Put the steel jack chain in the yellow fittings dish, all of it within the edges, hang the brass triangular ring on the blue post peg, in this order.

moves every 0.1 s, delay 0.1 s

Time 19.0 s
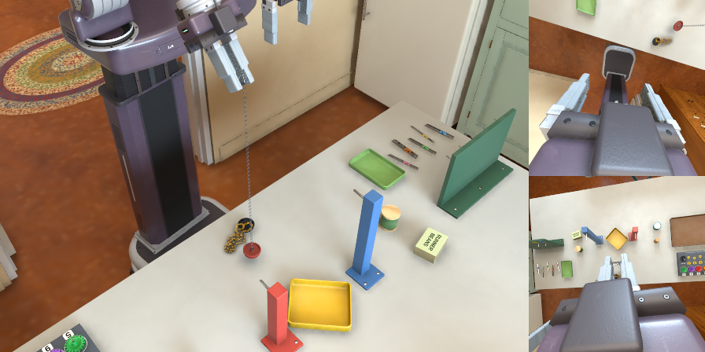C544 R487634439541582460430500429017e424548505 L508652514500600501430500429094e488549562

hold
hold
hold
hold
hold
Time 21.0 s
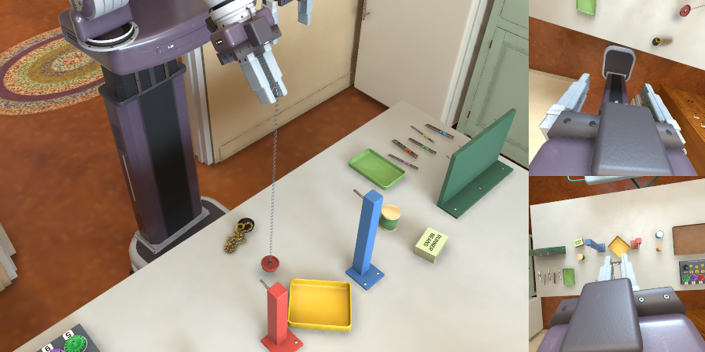C544 R502634429540582460430500429017e434551496 L508652514500600501430500429094e488549562

R529498483
R528498483
R527498484
R525498485
R524498485
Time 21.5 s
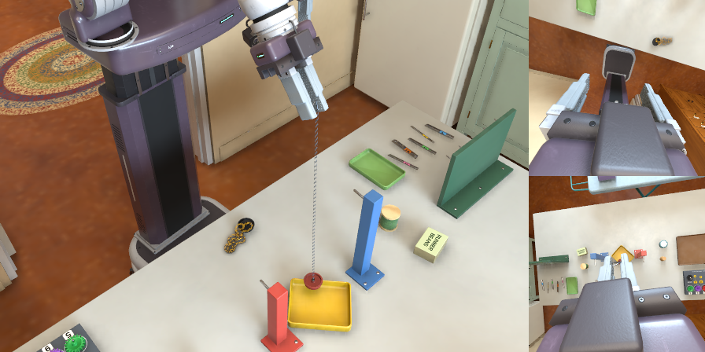C544 R517634419540582460430500429017e445558487 L508652514500600501430500429094e488549562

R523498486
R520499488
R514498492
R509499495
R504504498
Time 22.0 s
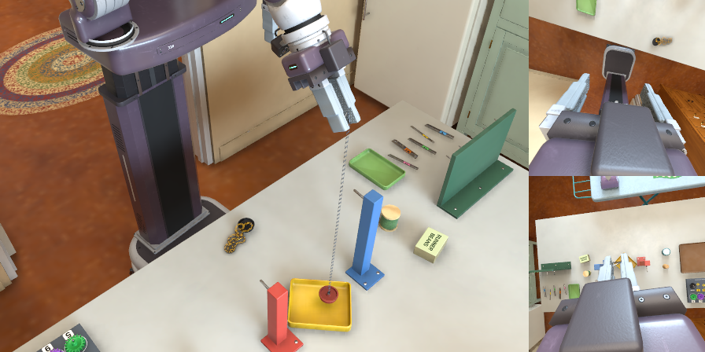C544 R528634412541582460430500429017e453566481 L509652514500600501430500429094e488549562

R501511500
R499520501500501500500
R499528501
R496534501500499501500
R491539502501498501500
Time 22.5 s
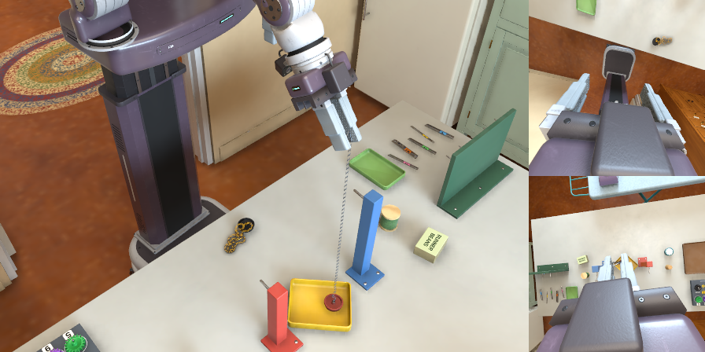C544 R528644411540582460430500429017e456570479 L508652514500600501430500429094e488549562

R488544502502498502500
R486548502502497503500
R486549502502497503500
R488550502502497502500
R491550501502497502500
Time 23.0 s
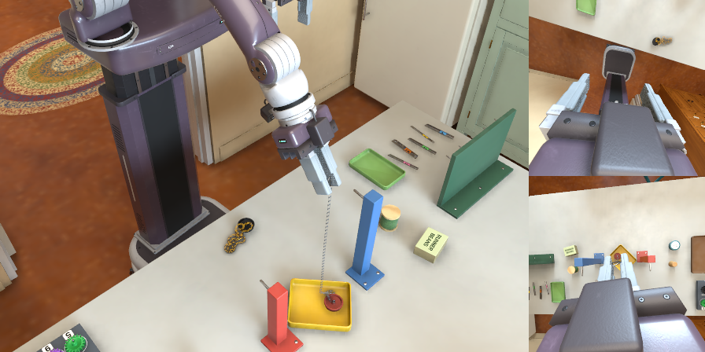C544 R522670412538585465433499426017e459577473 L508652514500600501430500429094e488549562

R494551501502498503500
R497551501502498503500
R499552501502497502500
R500550501502497502500
R499551501502497502500
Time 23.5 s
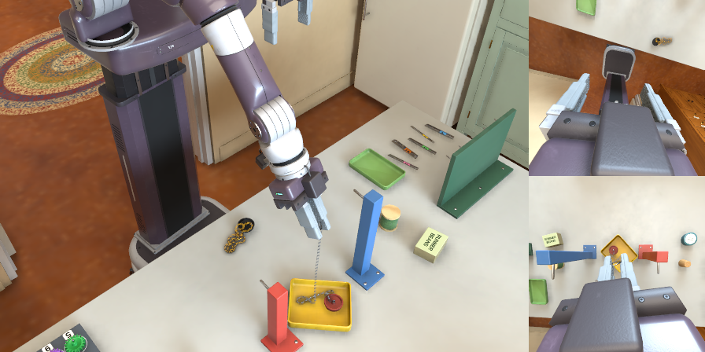C544 R519698412535589471437499422017e464595465 L508652514500600501430500429094e488549563

R499551500501497502500
R500550500501498502500
R500551501502498503500
R500550501502497502500
R500546500501497502500
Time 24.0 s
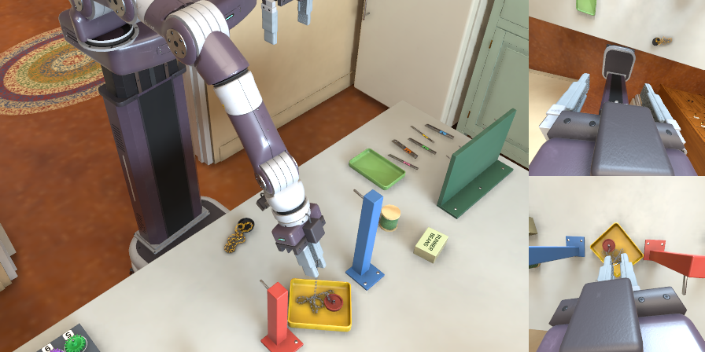C544 R519727412532592476441500419017e468619460 L508652514500600501430500429094e488549563

R500540500500498502500
R500532501500499501500
R500525501
R500518500
R500513500
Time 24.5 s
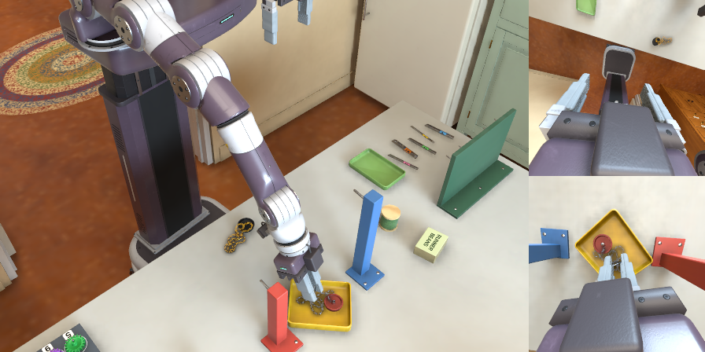C544 R519746412530593479443499418017e467642461 L508652514500600501430500429094e488549563

R501505500
R500501501
hold
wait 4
R499498501
hold
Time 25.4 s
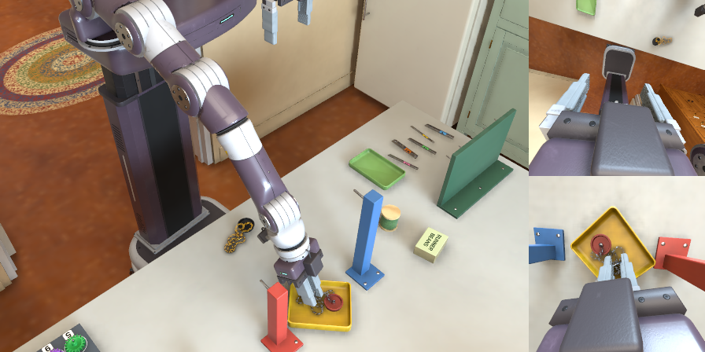C544 R519749412530593478443499418017e466648462 L508652514500600501430500429094e488549563

hold
hold
R500499501500500500513
hold
R499498501
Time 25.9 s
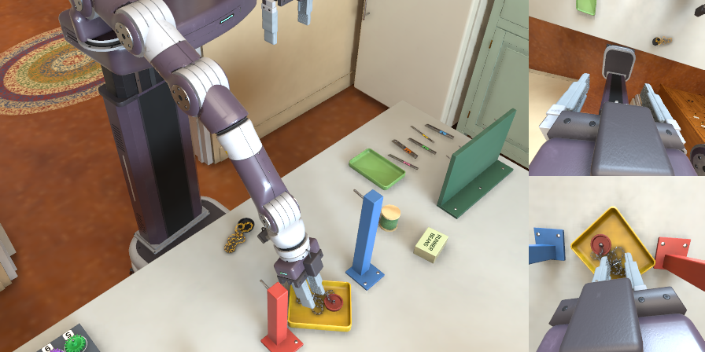C544 R519749412530593478443499418030e466648462 L508652514500600501430500429094e488549563

hold
hold
hold
hold
hold
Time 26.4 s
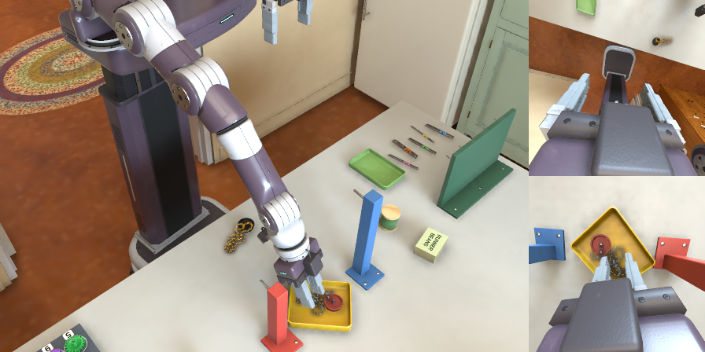C544 R519749412530593478443499418030e466648461 L508652514500600501430500429094e488549563

hold
R498494502
R496487504
R492476509500498501500
R486469516499495502507
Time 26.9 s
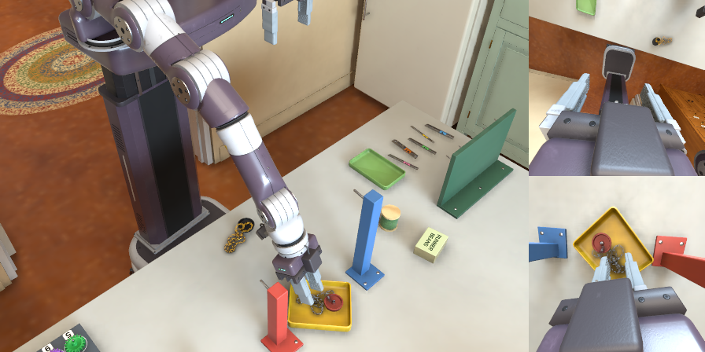C544 R518745413530593478443499418030e467643461 L508652514500600501430500429094e488549563

R479476528498484507500
R474488539497473512513
R472497545496467514500
R472501545497465513518
R472502544498465513500
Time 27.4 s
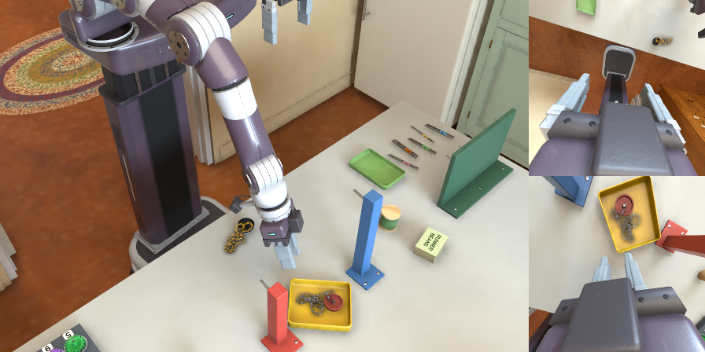C544 R507737430523596484482487402041e469622463 L508652514500600501430500429094e488549562

R473502543499465513506
R473502543500465512500
R472503544500464511505e507490511 Le500500500
R472503544501464510500
R474504543503464510504
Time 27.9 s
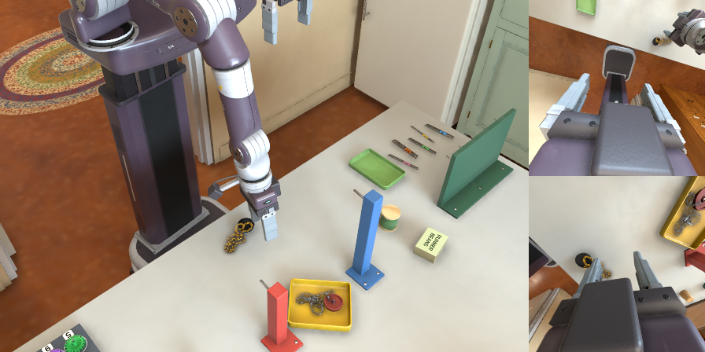C544 R493738453510599493548489413059e471614470 L508652514500600501430500429094e488549562

R478510536503469508500
R483517527503475506500
R490518515502484504500
R497513506501493502500
R499507502
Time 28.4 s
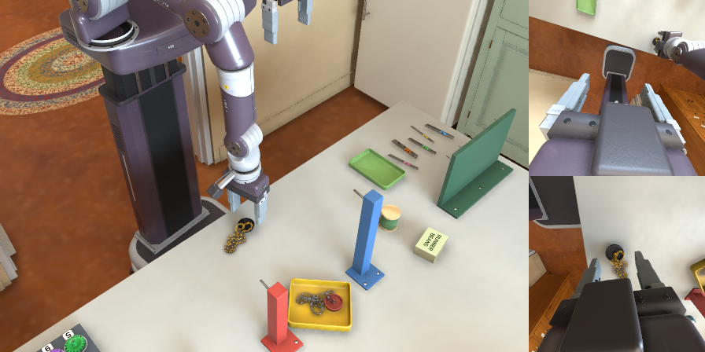C544 R484745467500600500582500443063e474618475 L509652514500600501430500429094e488549562

R499502501500499500500
hold
hold
R498504500500501499497
R497511500
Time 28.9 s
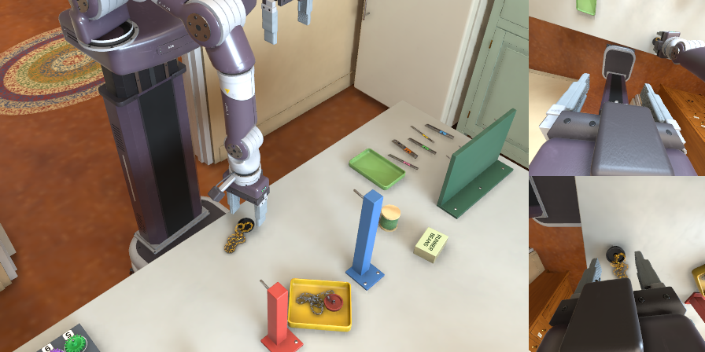C544 R484747468500600500583500444062e475620475 L508652514500600501430500429094e488549562

R497514500
R498514500
R499513501
R499511501
hold
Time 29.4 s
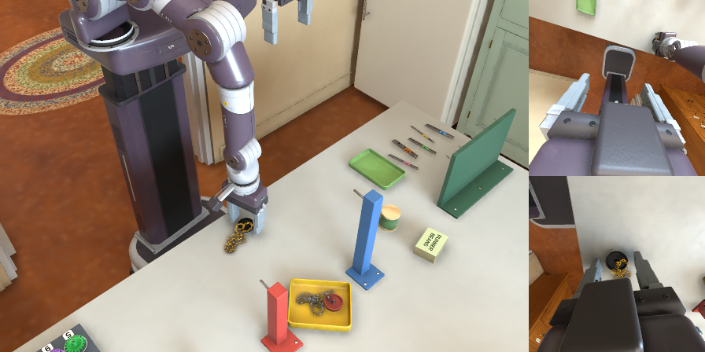C544 R483755467500600500583500444060e474627474 L508652514500600501430500429094e488549562

R499501501
hold
R500499500500500500473
R500499500
hold
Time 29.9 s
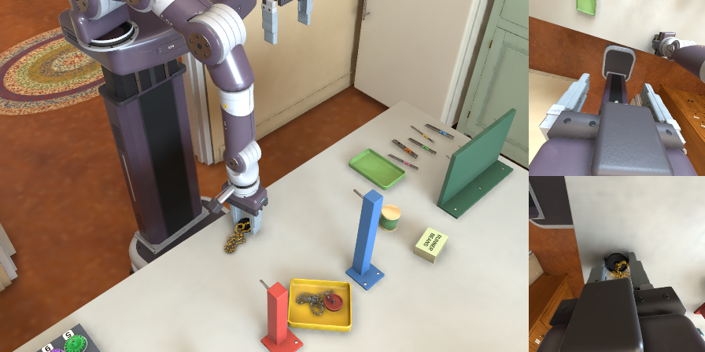C544 R483756467500600500583500444039e474629474 L508652514500600501430500429094e488549562

hold
hold
R499499501500500500493
R499499501500500500504
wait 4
R503496503 L502499505
R507491507 L507499509
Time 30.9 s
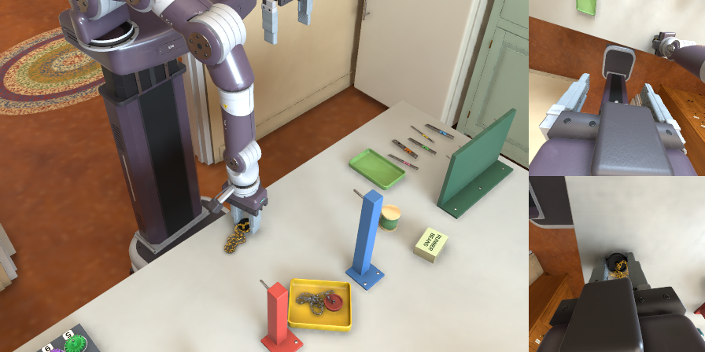C544 R483755468500600500583500444037e474628474 L509652514500600501430500429094e488549562

R515489512500501499500e505492514 L514499517
R522490516499502499500e508494519 L521500524
R530491518499502499500e512496521 L527500530
R536491520500503498500 L530499534
R536487520500504497500 L528499532
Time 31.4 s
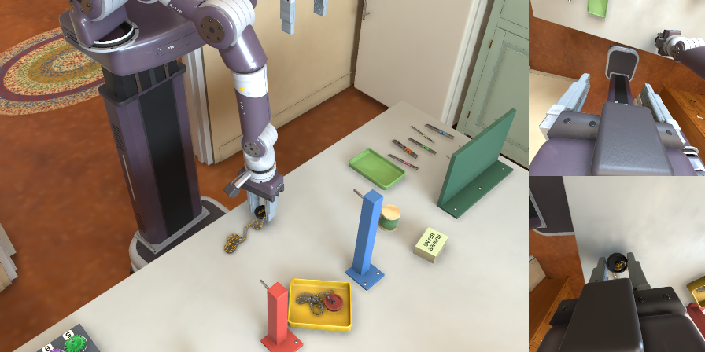C544 R495751474502600499581498441037e479625482 L519652525499600500430499429094e490549567

R533480517500504497500 L523499527e507496506
R527469510500504497500 L516499519
R520458503500505497500 L509499512
R513451498500505497500 L503499505
R508448495500505497500
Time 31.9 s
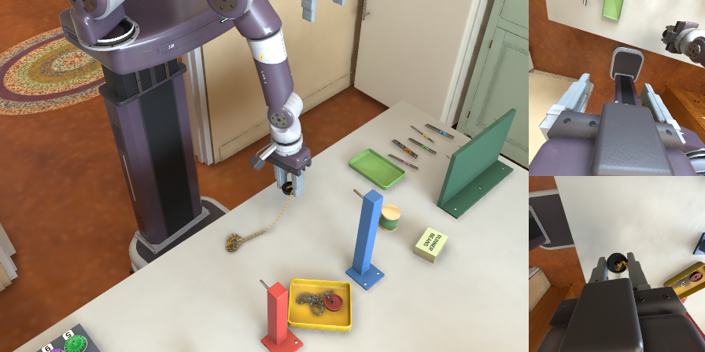C544 R510735480507600498575493435037e482614490 L529652536499600500430499428094e492548571

R506448493499504498500 L499499500
R506448492499504498500
R506448493500504498500
R506448493500505498500
R506447492500505498500
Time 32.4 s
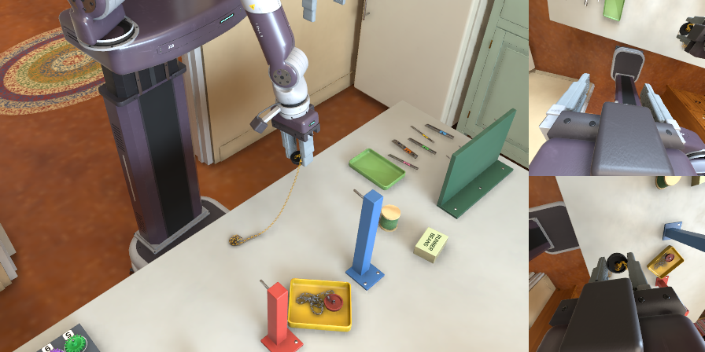C544 R515707476512599496569488429037e476591492 L530652536499600501430500429094e492548571

R505448492499504498500
R505448493499504498500
R505447493500505498500
R505447492500505498500
R506449492499504498500
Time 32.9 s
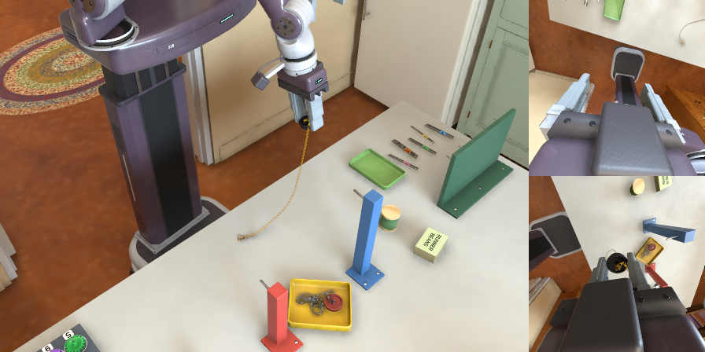C544 R519679472517598494562485423037e465573495 L529652536499600501430500429094e492548571

R506453493499504498500
R504458494500504499500
R502470496500503499500
R502481497
R501491499
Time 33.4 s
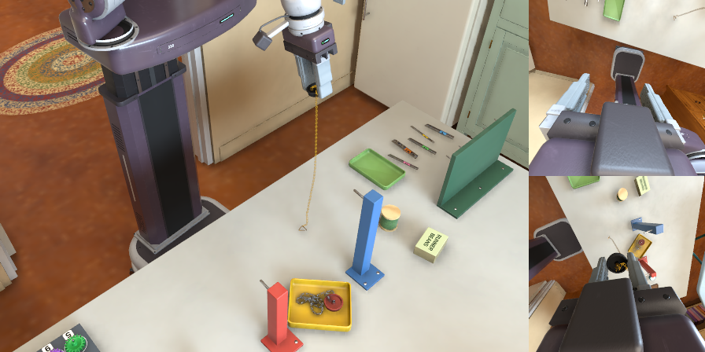C544 R522658469519598492557482420037e457564498 L529652536499600501430500429094e492548571

R499497500
hold
hold
hold
L498499501
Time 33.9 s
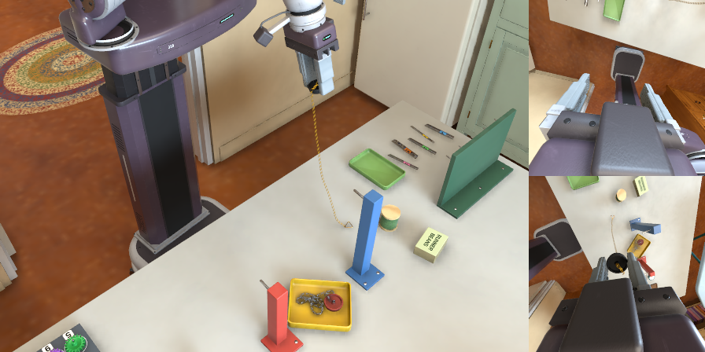C544 R522657469519598492557482420037e456563498 L529652536499600501430500429094e492548571

R498500500
L498498501
hold
hold
hold
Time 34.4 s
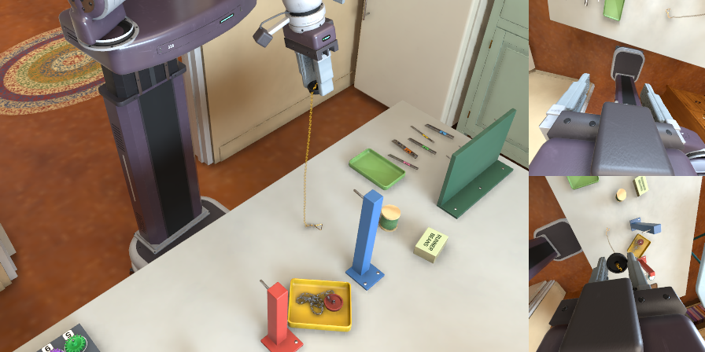C544 R522657469519598492557482420037e456563498 L529651536499600501430500429094e492548572

hold
hold
hold
hold
hold
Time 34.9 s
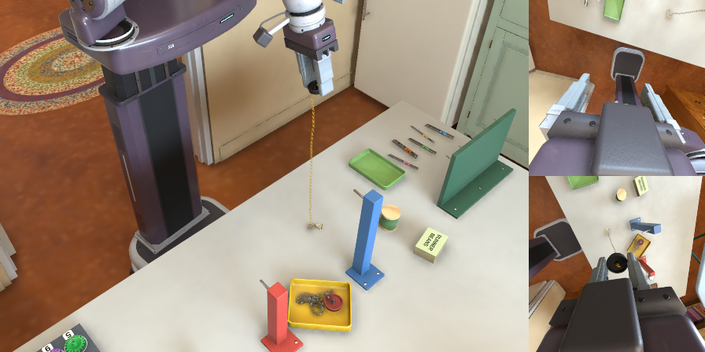C544 R522657469519598492557482420037e456563498 L529651536499600501430500429094e492548572

hold
hold
hold
hold
hold
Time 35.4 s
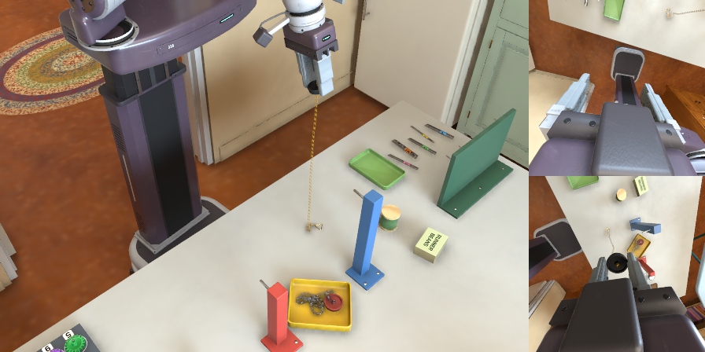C544 R522657469519598492557482420037e456563498 L529651536499600501430500429094e492548572

hold
hold
hold
hold
hold
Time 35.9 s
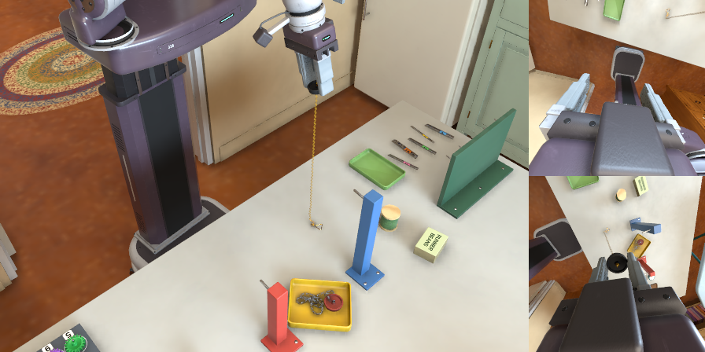C544 R522657469519598492557482420037e456563498 L529651536499600501430500429094e492548572

hold
hold
hold
hold
hold
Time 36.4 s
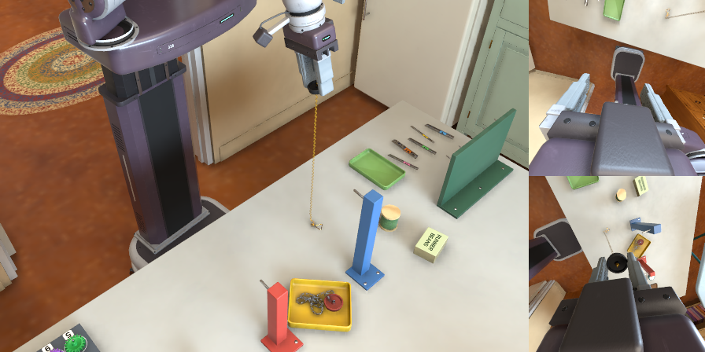C544 R522657469519598492557482420037e456563498 L529651536499600501430500429094e492548572

hold
hold
hold
hold
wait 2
R495499498500503500500
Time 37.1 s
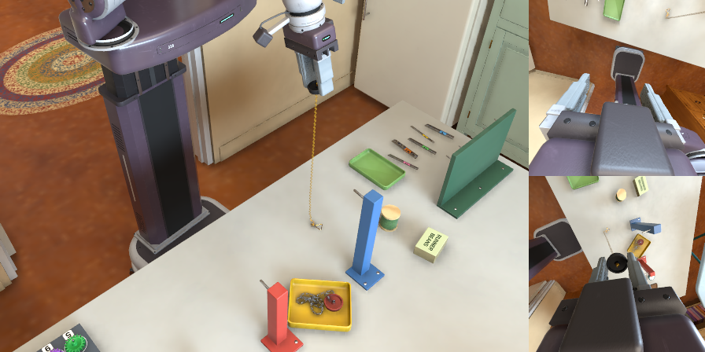C544 R522657469519598492557482420037e456563498 L529651536499600501430500429094e492548572

R490500495501507499500
R482500491502512499500
R476499487502516499500
R473500485502518500500
R471500485503520500500
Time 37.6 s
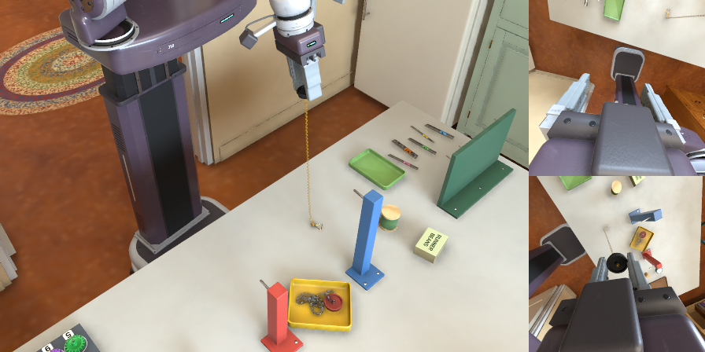C544 R515657465519598491542483411037e452561497 L529652536499600501430500429094e492548572

R471501485503521499500
R472504485503521499500
R475511486503522500500
R479519488503523500500
R485532492503524501500 L499500500
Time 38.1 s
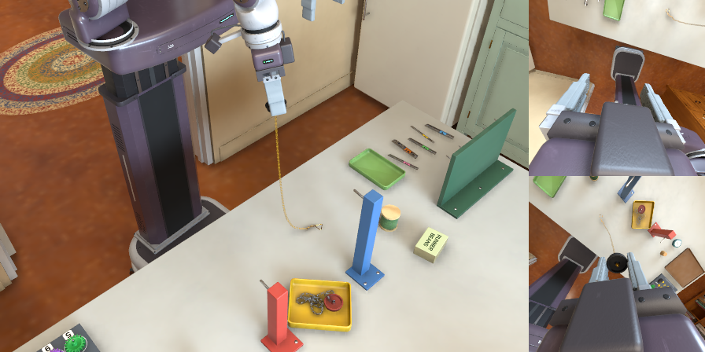C544 R501660457516598489505489401037e446560494 L529651536499600501430500429094e492548572

R491542496503524501500
R495546498503524500500
R495547498503524500500
R495548498502524500500
R495549499502524500500
